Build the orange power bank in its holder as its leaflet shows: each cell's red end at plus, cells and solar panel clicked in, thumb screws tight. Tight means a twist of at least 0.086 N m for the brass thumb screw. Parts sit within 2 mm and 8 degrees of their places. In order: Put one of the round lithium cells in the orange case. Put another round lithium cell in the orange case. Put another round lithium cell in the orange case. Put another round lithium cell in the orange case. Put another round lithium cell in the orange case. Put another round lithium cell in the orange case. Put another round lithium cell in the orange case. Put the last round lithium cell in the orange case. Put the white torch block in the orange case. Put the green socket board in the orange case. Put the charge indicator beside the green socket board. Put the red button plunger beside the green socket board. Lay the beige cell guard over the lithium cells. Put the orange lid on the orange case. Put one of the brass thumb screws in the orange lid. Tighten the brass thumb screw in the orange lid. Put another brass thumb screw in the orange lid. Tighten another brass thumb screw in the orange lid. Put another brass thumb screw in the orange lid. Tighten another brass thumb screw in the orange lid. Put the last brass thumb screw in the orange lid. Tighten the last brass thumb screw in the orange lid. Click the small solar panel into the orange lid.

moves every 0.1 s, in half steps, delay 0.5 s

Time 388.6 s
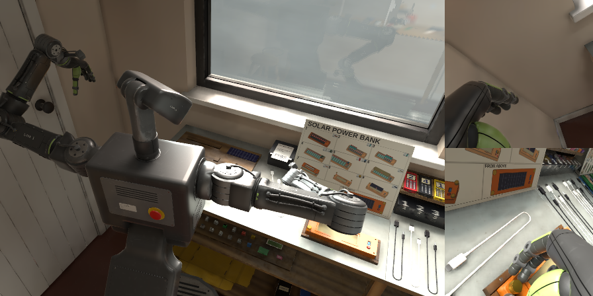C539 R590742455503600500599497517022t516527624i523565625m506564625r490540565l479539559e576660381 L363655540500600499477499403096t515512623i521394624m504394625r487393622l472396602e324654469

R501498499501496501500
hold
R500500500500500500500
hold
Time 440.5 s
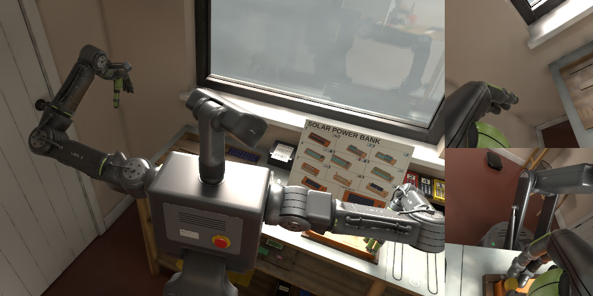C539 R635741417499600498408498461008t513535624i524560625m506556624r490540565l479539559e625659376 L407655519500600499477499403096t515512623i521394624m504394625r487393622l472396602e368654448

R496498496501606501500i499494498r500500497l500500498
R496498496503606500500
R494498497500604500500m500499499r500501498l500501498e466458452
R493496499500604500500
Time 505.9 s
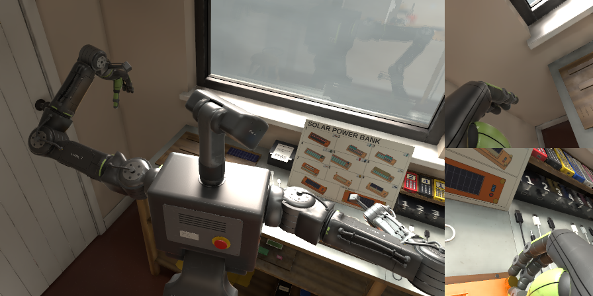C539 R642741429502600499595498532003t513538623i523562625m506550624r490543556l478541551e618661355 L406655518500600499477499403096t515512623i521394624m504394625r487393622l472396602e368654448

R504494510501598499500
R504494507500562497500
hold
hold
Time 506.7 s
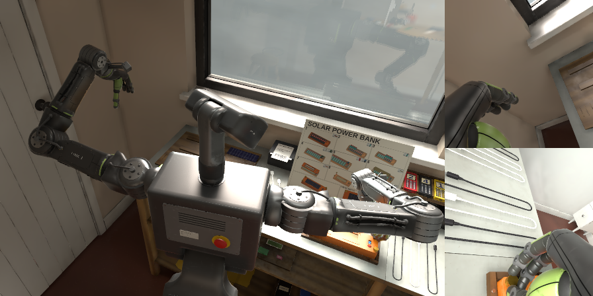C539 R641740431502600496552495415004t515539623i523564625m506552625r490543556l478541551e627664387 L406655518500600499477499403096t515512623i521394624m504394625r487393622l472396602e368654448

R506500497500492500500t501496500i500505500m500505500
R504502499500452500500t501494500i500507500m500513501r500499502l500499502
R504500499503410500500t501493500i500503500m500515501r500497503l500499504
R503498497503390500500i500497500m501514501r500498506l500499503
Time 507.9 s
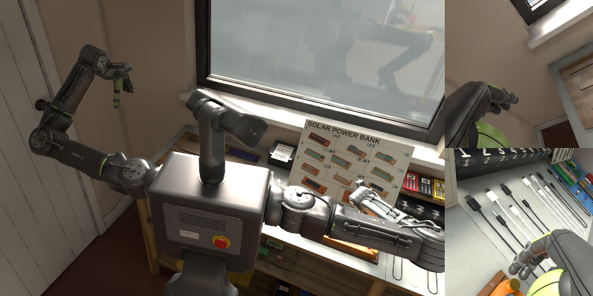C539 R642741429503600498600497506022t515529625i523565626m506566626r490540562l479539558e619662357 L406655518500600499477499403096t515512623i521394624m504394625r487393622l472396602e368654448

R501498501501446501500e504456516
R501498501503458500500
R501498501501474499500e509470523
R499500501500480500500e509474523
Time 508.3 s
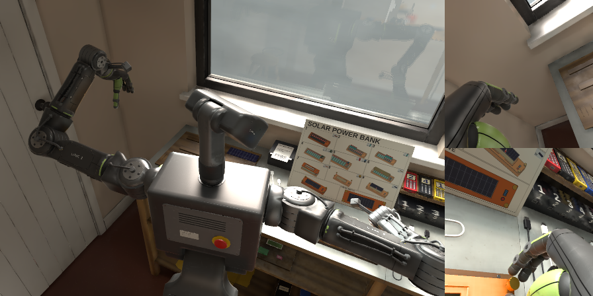C539 R642741429503600500570498571021t515529625i523565626m506565625r490540565l479539559e613654347 L406655518500600499477499403096t515512623i521394624m504394625r487393622l472396602e368654448

R501500501500482500500
R503498500500482497500e503494508
R504496501500482497500e497516489
R501496501500480500500
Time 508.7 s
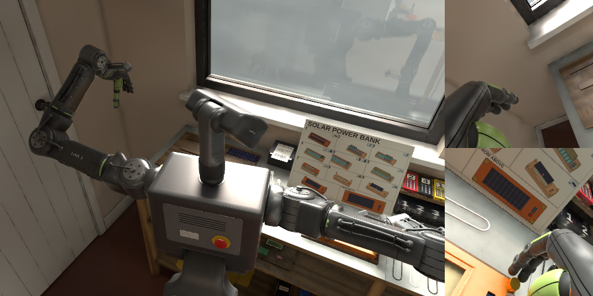C539 R642741429502600501541498591020t515529625i523565626m506564625r490540566l479539559e614646351 L406655518500600499477499403096t515512623i521394624m504394625r487393622l472396602e368654448

R500498500500480500500e496530482
R501498501500480500500
R501500501499480499500
R500498503499480499500
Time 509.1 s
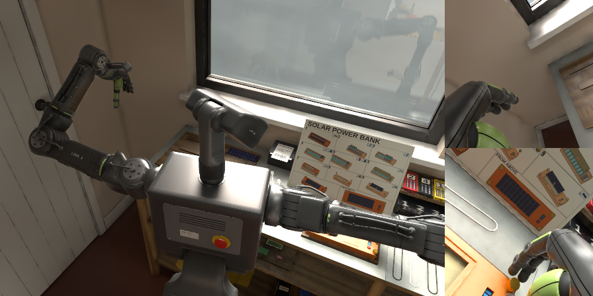C539 R643741429502600501528498596020t515529625i523565626m506564625r490540566l479539559e615645353 L406655518500600499477499403096t515512623i521394624m504394625r487393622l472396602e368654448

R500498500499474499500
R501498501497448500500
R501498504497422500500
R503498506499404501500
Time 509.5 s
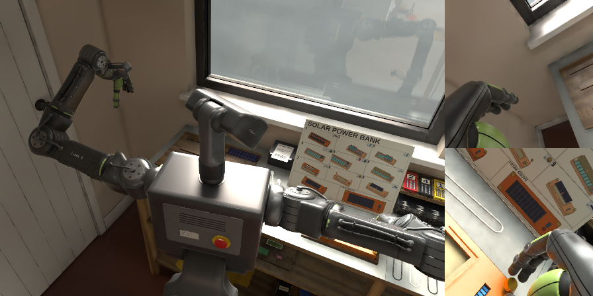C539 R643741429502600502514498599020t515529625i523565626m506564625r490540566l479539559e614651350 L406655518500600499477499403096t515512623i521394624m504394625r487393622l472396602e368654448

R503500506499394501500
R499500507497388500500
R496502507499386499500
R497502506497384500500
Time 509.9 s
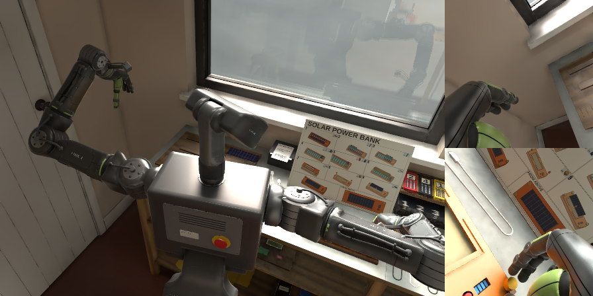C539 R643741430501600501482499598020t515529625i523565626m506564625r490540566l479539559e616659352 L406655518500600499477499403096t515512623i521394624m504394625r487393622l472396602e368654448

R496502504497386500500
R496502504496386499500
R497502503496386499500
R497502500496384499500
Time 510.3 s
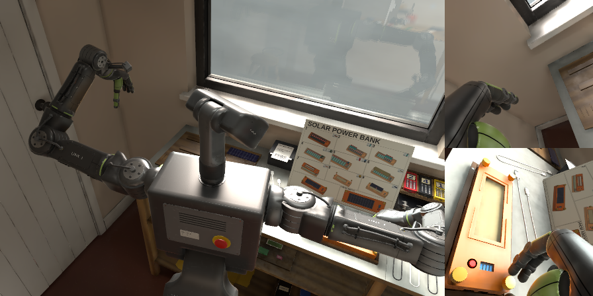C539 R643741431500600501417499556020t515529625i523565626m506564625r490540566l479539559e624663371 L407655518500600499477499403096t515512623i521394624m504394625r487393622l472396602e368654448

R499500499497386497500e500494537
R500500500497416497500i500497499
R500500500499460499500
Ri500495499
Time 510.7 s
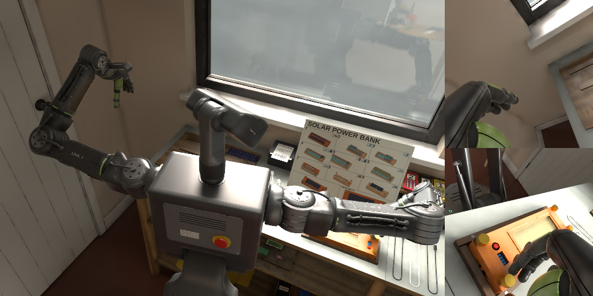C539 R642741432499600500403499474021t515529625i523565626m506564625r490540566l479539559e627665390 L407655518500600499477499403096t515512623i521394624m504394625r487393622l472396602e368654448

Ri500494499
Rt500502500i500495499m500499500
R503502494499502499500t500506500i500497499m500495500
R501502487499506499500i499498499
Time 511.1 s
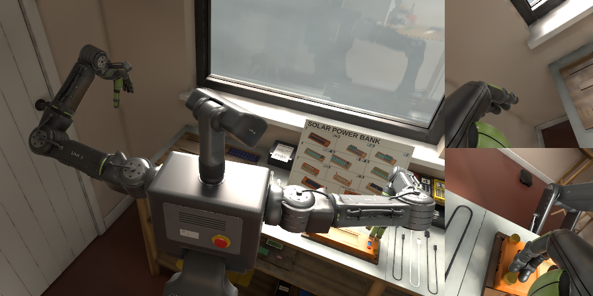C539 R642740432499600498442498419022t515529625i524568626m506564625r490540566l479539559e627664396 L406655518500600499477499403096t515512623i521394624m504394625r487393622l472396602e368654448

R501502487499506499500t500506500m500495500
R500500492499504499500t500506500m500495500
R500500497500504500500t500505500m500495500
R500500497500504500500t501504498i500499500m500499499
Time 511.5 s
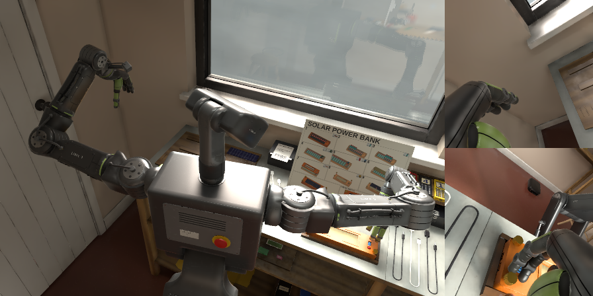C539 R642740432499600497443497418020t515530625i524567626m506564625r490540566l479539559e627664396 L406655518500600499477499403096t515512623i521394624m504394625r487393622l472396602e368654448

R500500497500530500500t501508497i500497500m500498498r500500498l500501498
R501500496500570500500t501510496i500496499m500497497r500500497l501500497
R501500496500596500500t501510497m500496498l501500497
R503498494500604500500t502510497i499497499r500500497l501500498
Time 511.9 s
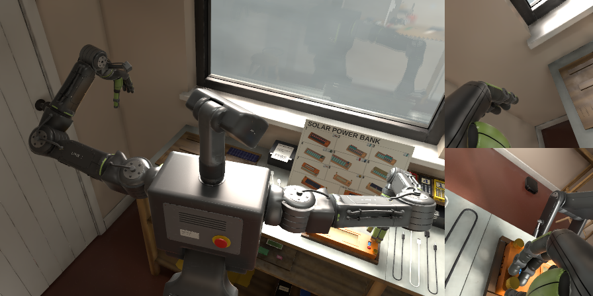C539 R642741430499600497440497420011t515535625i523565625m506558626r490540566l479539559e627664394 L407655518500600499477499403096t515512623i521394624m504394625r487393622l472396602e368654448

R501498493500606500500r500500497l500500498
R500498494501606499500t503510497i499496499m500496499l500500498
R497496494501606499500r500500497l500500498
R497496494501606501500t504510497l500501498e477488407
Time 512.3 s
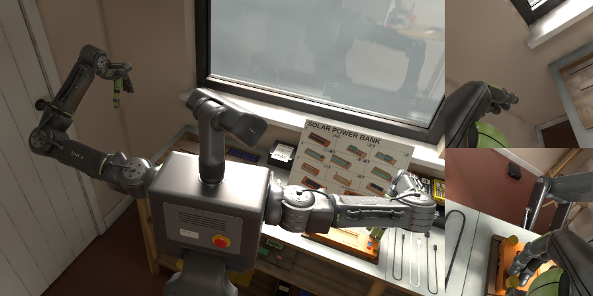C539 R642741431498600497417497445007t514538624i524563625m506557624r490540564l479539557e627665391 L407655519500600499477499403096t515512623i521394624m504394625r487393622l472396602e368654448

R497496494501604501500r500501497l500501498
R496496496501604499500e462490401 Le500502503
R494498497501606499500
R493498499503606500500m499497499r499501499l500501499
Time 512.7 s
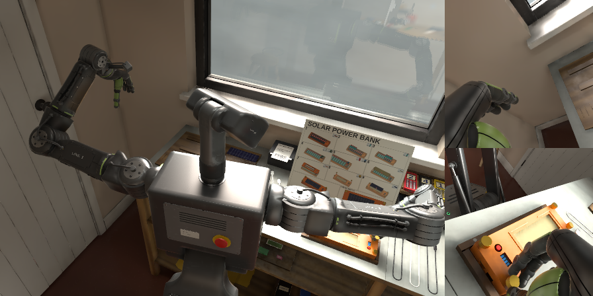C539 R643741430498600499402499520006t514538624i523563625m506556624r490540561l479539555e625663376 L407655519500600499477499403096t515512623i521394624m504394625r487393622l472396602e368654448

R494496500503590500500
R496496501503566500500
R497498503503550500500m500498499r500501499l500501499
R497498503500544500500
